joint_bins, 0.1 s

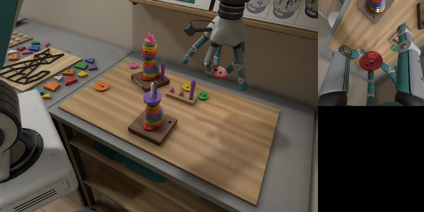R joints 5 21 91 0 68 -17, 611 -49 244, 0 0 -100, 98 21 0, 54, tips 0 -35 146, 94 -31 144, 21 28 146, -21 28 146, -99 -33 140. Torso joints 677. Base. Camera 157 -409 570, 44 62 -65, 83 -56 3

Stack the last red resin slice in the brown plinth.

127 123 133 128 129 102 63 128 128 128 128 128 128 128 128 128 128 128 128 128 128 128 128 128 128 128
